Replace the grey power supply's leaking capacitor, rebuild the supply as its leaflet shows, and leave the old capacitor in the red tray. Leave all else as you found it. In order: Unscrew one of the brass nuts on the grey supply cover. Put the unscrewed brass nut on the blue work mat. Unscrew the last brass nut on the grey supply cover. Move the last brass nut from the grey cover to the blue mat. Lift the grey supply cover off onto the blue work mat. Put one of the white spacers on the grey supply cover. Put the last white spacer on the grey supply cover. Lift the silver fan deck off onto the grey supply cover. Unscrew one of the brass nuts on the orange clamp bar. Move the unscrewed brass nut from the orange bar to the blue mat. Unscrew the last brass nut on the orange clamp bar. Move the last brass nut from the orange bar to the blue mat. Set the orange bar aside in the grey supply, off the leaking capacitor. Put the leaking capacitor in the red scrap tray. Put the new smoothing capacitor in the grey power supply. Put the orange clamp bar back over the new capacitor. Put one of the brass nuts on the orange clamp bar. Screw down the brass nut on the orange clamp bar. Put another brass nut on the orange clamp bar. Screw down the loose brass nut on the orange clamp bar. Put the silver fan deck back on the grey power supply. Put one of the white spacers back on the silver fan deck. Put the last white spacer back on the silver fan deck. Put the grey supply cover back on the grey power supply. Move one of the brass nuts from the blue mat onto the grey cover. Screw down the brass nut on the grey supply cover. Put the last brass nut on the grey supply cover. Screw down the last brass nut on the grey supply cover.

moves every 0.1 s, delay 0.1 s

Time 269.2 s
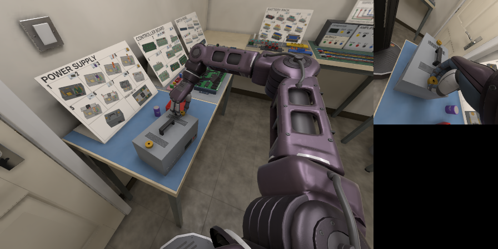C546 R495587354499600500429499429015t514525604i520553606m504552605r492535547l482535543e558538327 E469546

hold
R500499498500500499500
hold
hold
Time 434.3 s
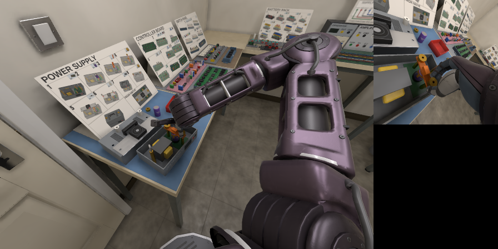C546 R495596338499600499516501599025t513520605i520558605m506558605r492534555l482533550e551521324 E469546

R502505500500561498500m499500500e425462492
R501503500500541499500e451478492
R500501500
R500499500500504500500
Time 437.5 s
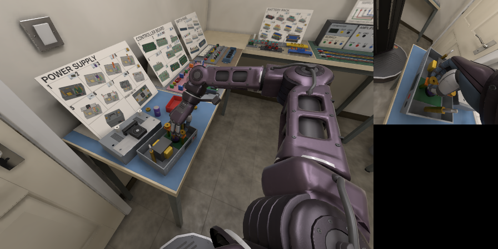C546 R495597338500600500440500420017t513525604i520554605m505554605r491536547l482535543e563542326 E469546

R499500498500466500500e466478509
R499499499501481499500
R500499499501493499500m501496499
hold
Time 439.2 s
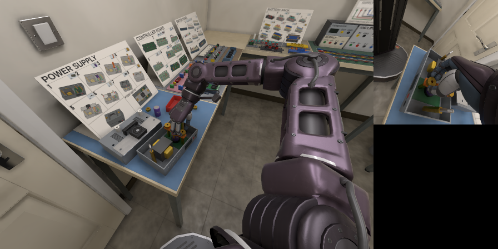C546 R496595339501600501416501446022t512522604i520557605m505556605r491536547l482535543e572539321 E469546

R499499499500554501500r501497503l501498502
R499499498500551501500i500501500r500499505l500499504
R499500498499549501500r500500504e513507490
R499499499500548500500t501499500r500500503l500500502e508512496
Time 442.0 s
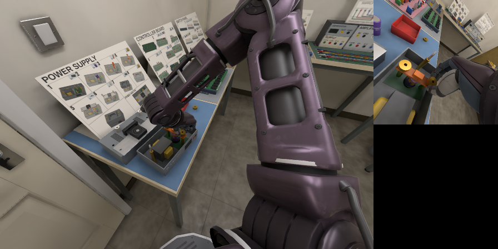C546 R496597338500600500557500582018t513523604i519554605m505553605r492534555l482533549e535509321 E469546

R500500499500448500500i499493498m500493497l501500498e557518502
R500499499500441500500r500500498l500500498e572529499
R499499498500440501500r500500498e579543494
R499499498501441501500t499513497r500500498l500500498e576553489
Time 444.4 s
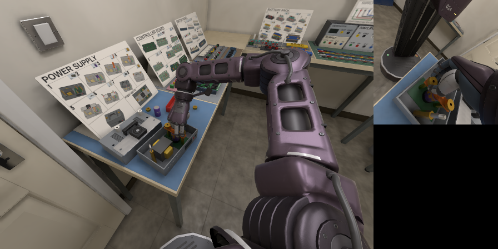C546 R496597338500600500468500405017t512524604i520554605m505553605r491536547l482535542e554536328 E469546

R500495499500528500500t501498500i500502500m499502500
R500492499500549500500t501497500i500503500m499503499
R501493499500561500500m500502499e553510477
R500496498500563500500e551515475
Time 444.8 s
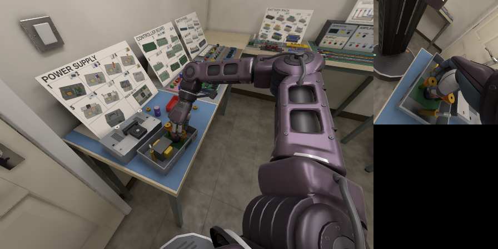C546 R496595338501600500430501428022t513522604i520556605m504556605r492535547l482535542e567537323 E469546

R499498499500560501500m500502500r499500503l501498502
R498498499500555501500m500501500l501498504
R498499498500551501500i500501500r500499503l500499504
R499499498500549500500m501501500r500499504l500500502e514507490
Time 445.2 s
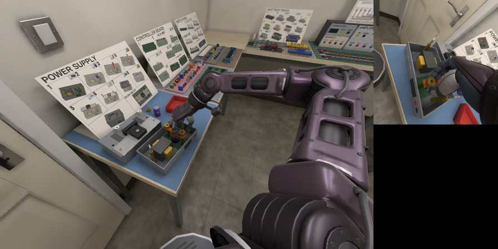C546 R496595338501600500400501491024t513521604i520557605m504557605r492535549l482533544e578540317 E469546

R499500499500548500500r500499504l500501503e507510496
R499500500500551500500r500500504
R499500501500553500500r500500502
R499499501500557500500r500500502l500500501
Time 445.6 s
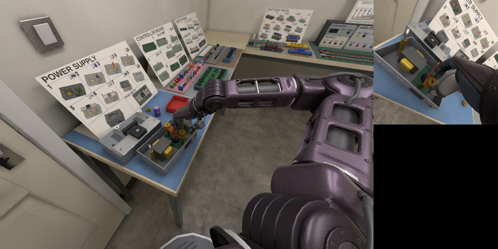C546 R496595338501600499422501562025t513521604i520558605m505558605r492534554l482534548e579542316 E469546

R498501500500561500500r500500501e457481525
R496503499500562500500e438454524
R497505500501560500500l500500501e423433515
R501504501502552499500e427437503
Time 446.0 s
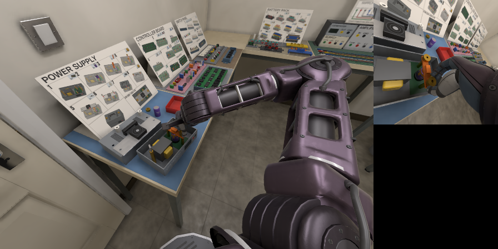C546 R495596338499600498490502599025t513521604i520558605m505559605r492534555l482534549e558527324 E469546

R503502501502533498500e454464499
Rl501499501
hold
R500499500500501500500
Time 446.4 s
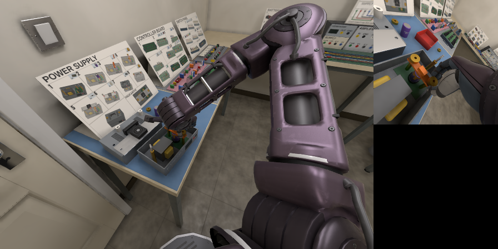C546 R496597338500600500528500596025t513521604i520558605m505559605r492534555l482533550e547518324 E469546

hold
R498499499500500500500
Rt500502500i500499500m500498500
R500500499t500504500i500496500m500496500
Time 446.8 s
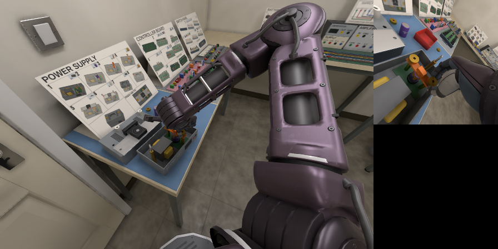C546 R496597338500600500529500596025t513521604i520558605m505559605r492534556l482533550e546518324 E469546

R500500499500499500500t500504500m500496500e498495498
R499500499500498500500t500499500i500496500m500496500e497493497
Ri500496500m500496500e497491496
R500500499500499500500t500501500i500501500m499500500
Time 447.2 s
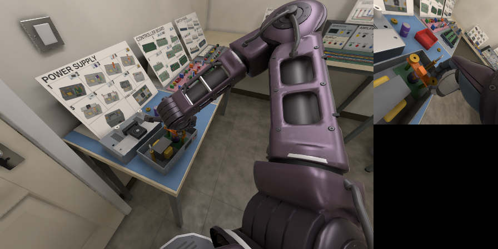C546 R496597339500600500527500596020t513522604i520554605m505555605r492534556l482533550e545516323 E469546

R500499498500498500500t500509498i499498499m500497499r500500499l500500499
R499499498500490500500t501516496i499495498m500495497r500500497l500500498
R499499499500479500500t501518494i499491497m500492496
R500500499500463500500t501516495l501500498e545519496
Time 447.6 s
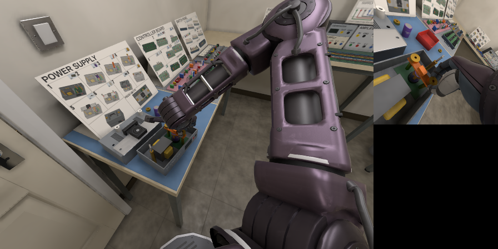C546 R496597338500600500519500598017t513524604i520554605m505554605r492534554l482533549e549516322 E469546

R499500499500450500500m500492497r500500498l501500498e566540494
R499499499500444500500r500500498e573553488
R500499499500443500500r500500498l500500498e565554482
R500500499501444500500r500500498l500500498
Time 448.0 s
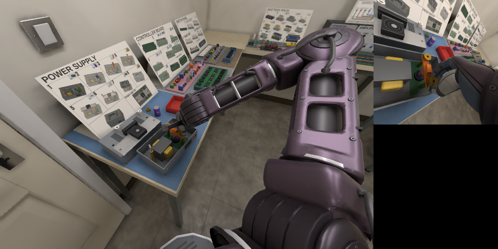C546 R495597338500600499454501589017t513525604i520554605m505554605r492534552l483533547e573533319 E469546

R500500499501448500500e528524485
R500499499500452500500r500500498l500500498e516517491
R500499500500452500500e506517498
R500500500500452501500e500515503
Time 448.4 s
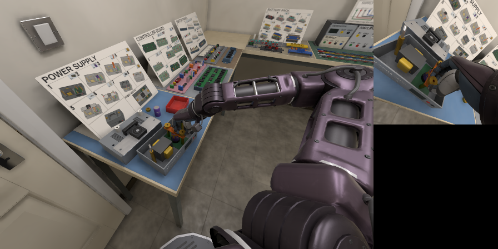C546 R496597338501600499408501539017t512525604i521554605m506554605r492533549l482533545e581541315 E469546

R499500499501449501500t502515495m499491497r500501499l500501499e490514510
R499499499500445500500
R499499499500440500500
R499499499500439500500e462495523
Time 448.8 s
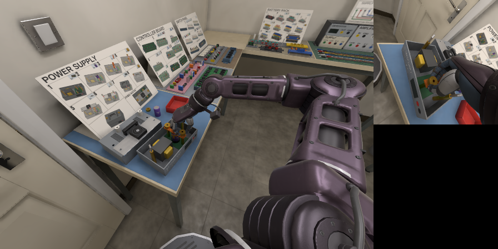C546 R496597339501600500405501469016t512525604i521554605m505554605r492534548l482534544e574545321 E469546

R499499498500444500500r499501499l500501499
R499498498500451500500e461491518
R499499498500457500500e461477513
R500499499500469500500e467469507
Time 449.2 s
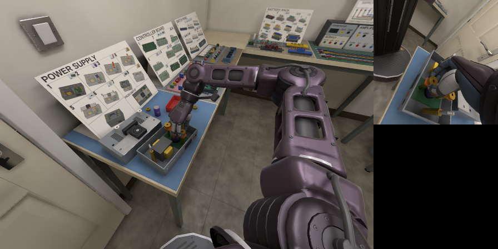C546 R496596338500600499449499414016t512525604i521553605m505554605r491535547l482535543e558540327 E469546

R500498499501485500500
hold
hold
hold
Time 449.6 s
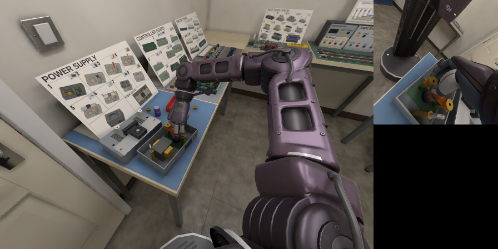C546 R496596338500600500468500405016t513525604i521553605m505553605r491535547l482535543e554535328 E469546

R500492500e499491498
R501484502500503500500e500484496
R506480512500510500500e503483495
R512480524500518500500e508488494
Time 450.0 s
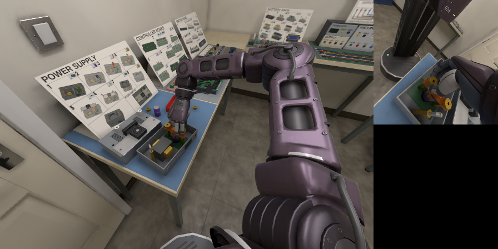C546 R496592339500600500465500406016t513525604i521553605m505553605r491535547l482535543e554530327 E469546

R517481536500526500500t503516495i498492498r500501499e512494494
R520484542500531500500
R521498544500533499500e514513498
R521515542500531499500e512525502
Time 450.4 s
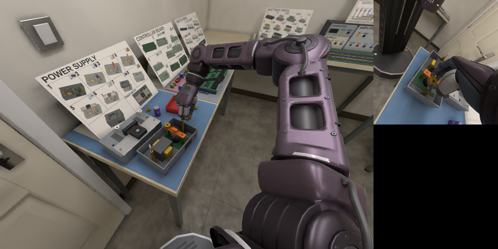C546 R503586354500600500434499425016t514524604i520554605m505553605r491536547l482535543e559531325 E469546

R521528542501531499500e511531503
R521533542501531500500e509534503
R520536541501531500500
R520535540501530500500
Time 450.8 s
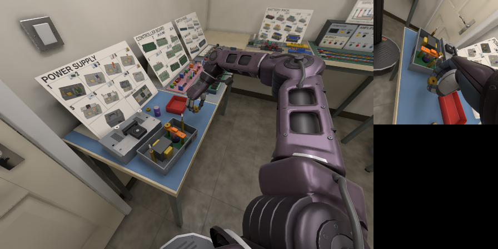C546 R511597371500600499409500458016t514524604i520554605m505553605r491536547l482535543e562543327 E469546

R518531536501527499500t500516495
R515527531501524499500
R509523520501516500500
R504520510501508500500
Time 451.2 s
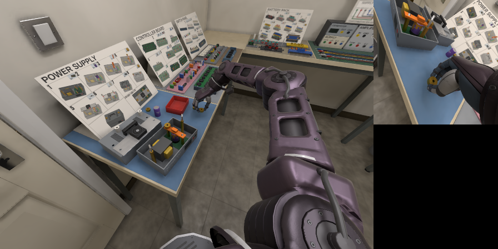C546 R518609385500600499400500493016t513524604i520554605m505553605r491536547l482535543e559550328 E469546

R501515503
R499510500
R499505499501500500500e501509499
hold
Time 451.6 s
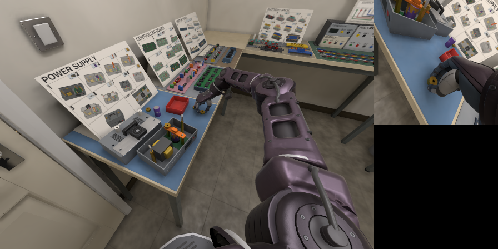C546 R518615387500600500400500497016t513524604i520554605m505553605r491536547l482535543e557554329 E469546

hold
hold
Rt501512497i499494498m500494497
Rt500504499i500498499m500498499
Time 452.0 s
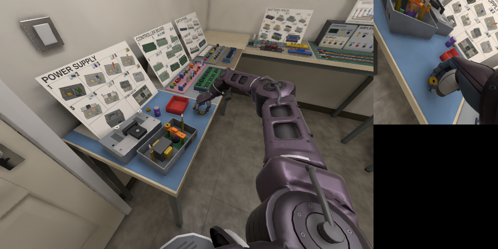C546 R519615387500600500400500497016t513524604i520554605m505553605r491536547l482535543e558555329 E469546

Rt500499500i500501500m500501500
R500498498t500497500i500504500m500503500
R500491498t500497500i500504500m500504500
R499482498500501500500
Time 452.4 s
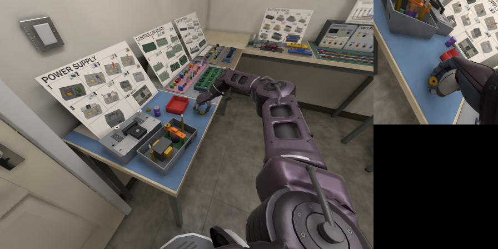C546 R519615387500600500400500497021t513522604i520556605m505555605r491536547l482535543e558554328 E469546

R496478496500507500500m500503500r500499501l500500501
R492478492500514500500i500501500
R487478485500525499500t500499500r500500504l500499503
R482478480500534500500r500499504l501497504e534474480
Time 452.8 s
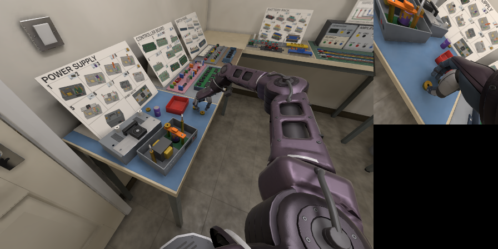C546 R517607385501600500400501509026t512520604i520558605m505559605r491535548l481535543e566548325 E469546

R479478478500537501500r500499506l501498505e527474482
R479480478500536501500i500501500m501500500l500500503e517476486
R480481479499535501500r500499504l500500502e511484490
R480481480499535501500r500500502l500500502e505492495
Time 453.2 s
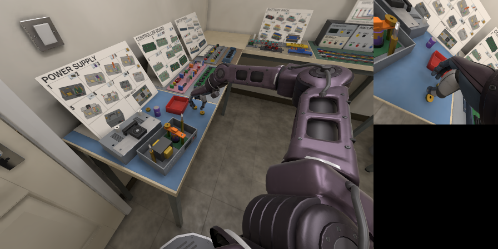C546 R510599379501600500414501550026t512520604i520559605m505559605r492534553l482533548e573540320 E469546

R481480480500536500500e501499499
R479478479500539500500e493501505
R477476479501543500500
R476477478501544501500e469479513
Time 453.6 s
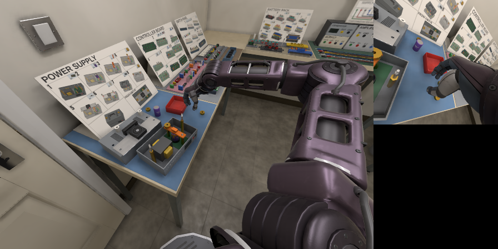C546 R502591369501600499454501589027t512520604i520559605m506559605r492534555l482533550e572537321 E469546

R475479477500545500500e458466513
R476489476500545500500e446460511
R475500476499545500500e433453506
R476509476500544500500e424454499
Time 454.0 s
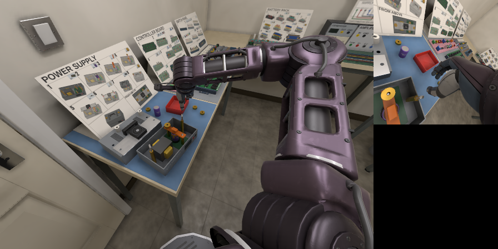C546 R492584360500600500512500599027t512520604i520559605m506559605r492534555l482533550e551522325 E469546

R477512477500545499500e421461493
R479513478500542499500e426475489
R481513480500538500500e437487488
R486510485500528500500e456495491
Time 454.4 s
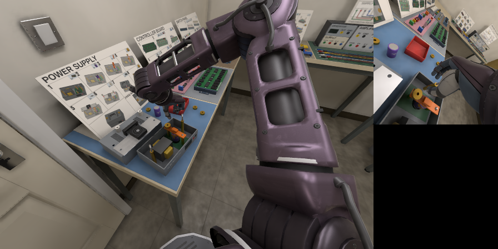C546 R484589352500600500565500576027t512520604i520559605m506559605r492534555l482533550e523511321 E469546

R491506490500518500500e472498494
R495503494500509500500e484498495
Re491496495
hold
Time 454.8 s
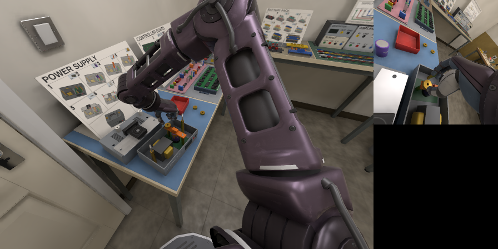C546 R481592348500600500581500559027t512520604i520559605m506559605r492534555l482533550e515509318 E469546

Re496495496
hold
hold
hold
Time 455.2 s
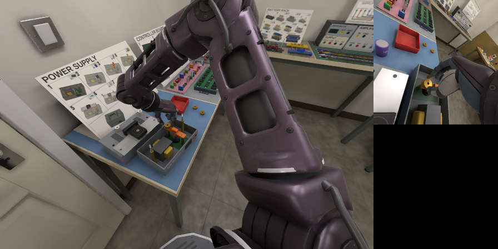C546 R481592348500600500581500559027t512520604i520559605m506559605r492534555l482533550e513508317 E469546

R499506499
R499512498
R499515498
R499513498
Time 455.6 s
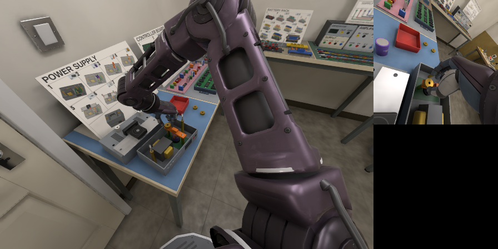C546 R481595348500600500581500559027t512520604i520559605m506559605r492534555l482533550e512511319 E469546

R500508499
hold
hold
hold
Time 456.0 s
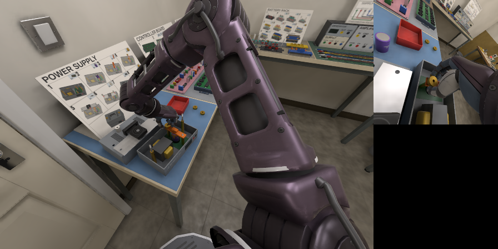C546 R481598348500600500581500559027t512520604i520559605m506559605r492534555l482533550e512512319 E469546

Rt500504500i500496500m500496500
R499499499500499500500
Rm500496500
R499499498500498500500t500504500i500496500m500496500
Rt500499500m499500500
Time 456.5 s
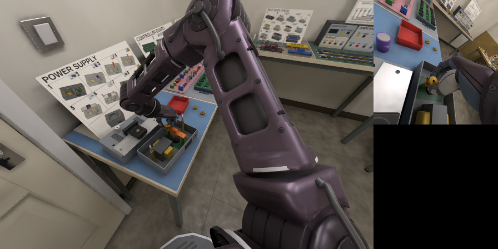C546 R481598348500600500580500560020t512523604i520556605m506556605r492534555l482533550e512512319 E469546

Ri500501500
R499499499500499500500t501508498i499497499m500495498r500500499l500500499
R500499499500498500500t502517495i498493498m500491497r500500497l501500498
Rt502517495i499492498m500491497
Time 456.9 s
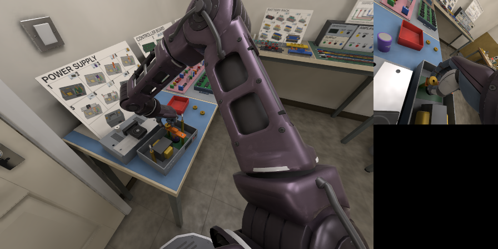C546 R481598348500600500579500562018t513525604i520555605m505555605r492534554l482533549e512512319 E469546

R500499499500498500500t501514496l501501498
R499499499500494500500t501515495i499492498r500500498l501500498
R499499498500488500500t501516495m500492497r500500498
R500499498501480500500r500500498l500500498
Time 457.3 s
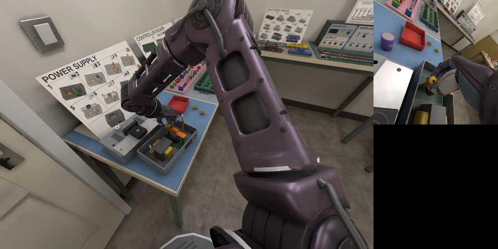C546 R481598348500600500575500566016t513525604i520554605m505554605r492534552l483533547e513511319 E469546

R500499499501473500500e519496502
R500499499500466500500t501517494i499491497m499491496r500500498l500500498
R499500499499460500500e542508511
R499500498499451500500t501518494r500500498l500501498e561523518
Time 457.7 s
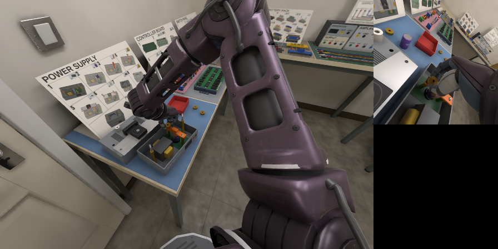C546 R481598348501600500537500593016t513526604i520554605m504554605r492534550l482533545e524510321 E469546

R499500498500444501500m500490496r500501498e576538519
R499499499500441501500t501520493i498490497m501489496e579547513
R499499499501439501500t502521492l500501499e575551504
R499499499501441501500m500488495r500501499e560545497
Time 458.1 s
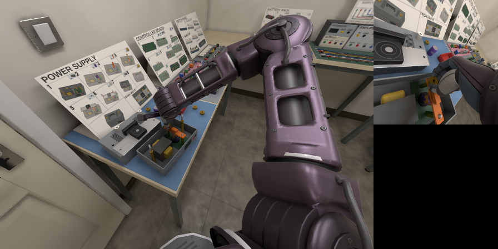C546 R480598348501600499461501592016t512526604i520554605m505554605r492535548l482534543e552527326 E469546

R500500499500443500500
R499500499500448500500
R499500499501454500500
R499500499501457501500e508517500
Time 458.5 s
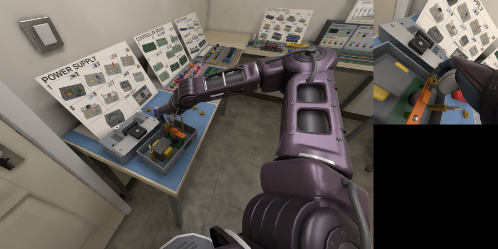C546 R480598348501600499410501544016t513526604i520554605m504554605r492535547l482535543e563534324 E469546

R499500499500456500500e504530504
R499500499500454500500
R499500499500451500500
R499500498500446500500
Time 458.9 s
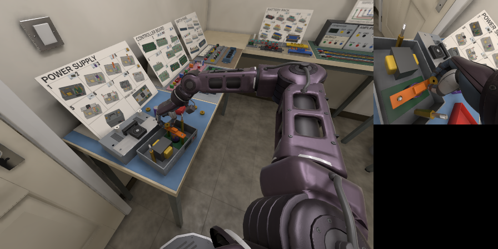C546 R480598348501600500401501485016t514525604i520554605m504553605r492535547l482535543e562543327 E469546

R499500498500443501500t500521492m501490496r499501500
R499500498500447501500e460505513
R499500497500453500500e459494510
R499500497500464499500e464485506
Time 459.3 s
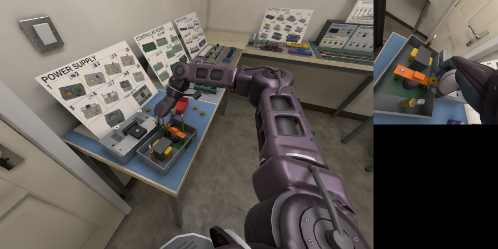C546 R480598348499600500435499424016t513525604i520554605m505553605r491536547l482535543e548546331 E469546

R499500498500480499500
hold
hold
hold
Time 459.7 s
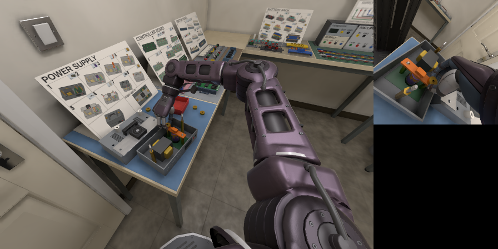C546 R480598348499600499449499414016t513525604i520553605m505553605r491536547l482535543e542543332 E469546

R500499498501502499500t500512497i499496499m500495498
R500499498501508499500t501500500i500500501m500499500
R500495498501528499500t500498500i500502500m500502500e526492494
R500492499501549500500t500497500i500504500m500504500e542488489
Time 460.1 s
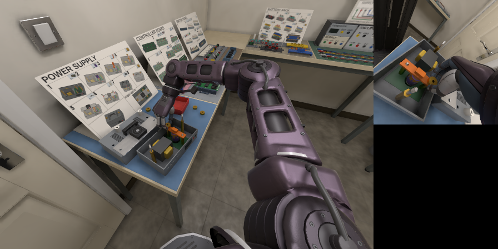C546 R481597348501600500436501423019t513522605i520555606m505554605r491536547l482535543e546542331 E469546

R500493499500561500500e546484485
R500496498500562501500i500502500e540480483
R499498498500554501500m500502500r500498502l500500502e527477485
R499498498500545501500m500501500r501497503l500499502
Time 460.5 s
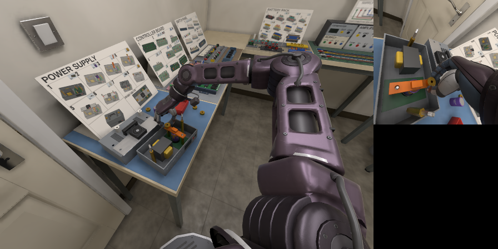C546 R480596348501600500400501492024t513521604i520557605m505557605r491536547l482535543e561534326 E469546

R499499498500539501500r500498505l501498505e507482492
R499500498500538500500l500499503e505492495
R499500498500538500500r500500503e505504499
R499499500500538500500i500501500l500500501e503514503
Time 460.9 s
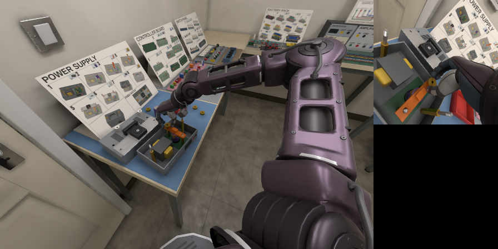C546 R481596348501600500407501536024t513521604i520557605m505558605r491534552l482533547e563529324 E469546

R499499501500542501500r500500502l500500501e497516506
R499499501500551500500
R499499500501559500500r500500502l500500501e465495512
R498499499501563500500l501500501e449481511
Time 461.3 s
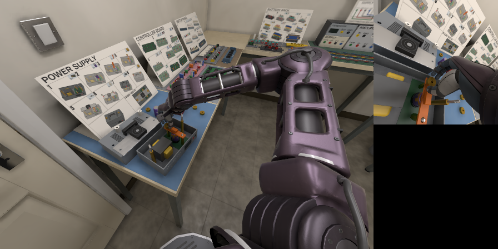C546 R480596348501600499455501589025t513521604i520558605m505558605r492533554l481533548e556533327 E469546

R498500499501564500500l501500501e434462503
R499501499500565499500l501500501e424451493
R500501500500566499500l500500501e418451482
R501503500500566499500e421464477
